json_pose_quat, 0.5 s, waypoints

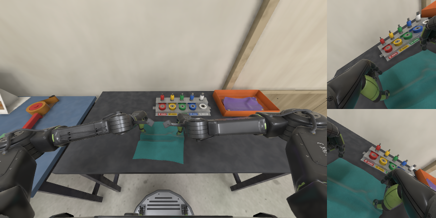R 441 -78 901, 10 15 -98, 99 -5 10, 34, tips 15 13 125, 15 80 125, 6 44 74, -10 40 66, -21 39 59. L 455 100 903, 9 -16 -98, -99 7 -10, 33, tips 15 -14 125, 15 -80 126, 7 -44 74, -10 -40 66, -21 -39 60. Base. Head 0 46. Camera 104 0 1397, 69 0 -72, 0 -100 0
{"right": {"position": [0.441, -0.078, 0.901], "rotation": [0.017, -0.719, -0.689, -0.088], "gripper": 0.034, "thumb": [0.015, 0.013, 0.125], "index": [0.015, 0.080, 0.125], "middle": [0.006, 0.044, 0.074], "ring": [-0.010, 0.040, 0.066], "little": [-0.021, 0.039, 0.059]}, "left": {"position": [0.455, 0.100, 0.903], "rotation": [0.022, 0.677, -0.730, 0.092], "gripper": 0.033, "thumb": [0.015, -0.014, 0.125], "index": [0.015, -0.080, 0.126], "middle": [0.007, -0.044, 0.074], "ring": [-0.010, -0.040, 0.066], "little": [-0.021, -0.039, 0.060]}, "base": [0.000, 0.000, 0.000], "head": [-0.001, 0.801]}

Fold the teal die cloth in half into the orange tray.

{"right": {"position": [0.391, -0.078, 0.900], "rotation": [0.049, -0.722, -0.687, -0.055], "index": [0.015, 0.081, 0.125]}, "left": {"position": [0.407, 0.102, 0.901], "rotation": [0.056, 0.681, -0.728, 0.054], "middle": [0.006, -0.044, 0.073], "little": [-0.021, -0.039, 0.059]}}
